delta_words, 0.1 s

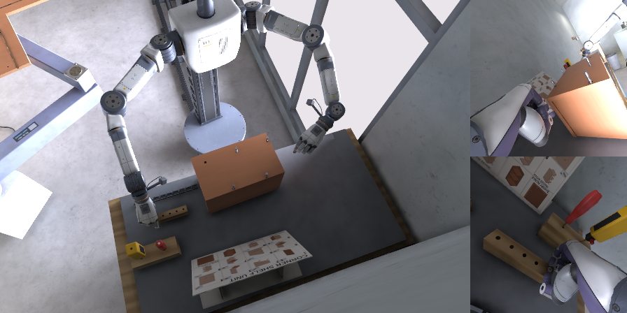R -338 1349 344, 0 100 0, 32 0 -95, 7, tips 17 31 106, 18 63 107, 6 43 74, -10 40 66, -22 39 59. L 255 1190 591, -43 83 -36, 53 55 64, 0, tips 21 -44 80, 18 -48 125, 6 -44 74, -10 -40 66, -22 -38 59. Base. Camera 1412, 0 90 43, 100 0 0

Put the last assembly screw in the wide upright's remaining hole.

R left 1 down 2 tipaway 0 open 1t500500500i500500500m500500500r500500500l500500499 L right 0t500500500i500500500m500500500r500500501l500500500
